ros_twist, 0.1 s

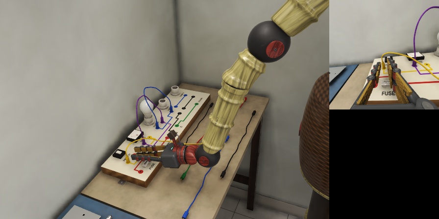R 722 277 82, 97 9 -24, 6 -99 -12, 20. Base. Camera 145 1004 878, 43 -71 -55, -88 -46 -9

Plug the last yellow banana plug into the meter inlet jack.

twist: {linear: {x: -0.126, y: -0.043, z: 0.053}, angular: {x: 1.10, y: 0.42, z: -0.66}}
gripper: {position: 0.024}
cmd_vel: {linear: {x: 0.000, y: 0.000}, angular: {z: 0.00}}
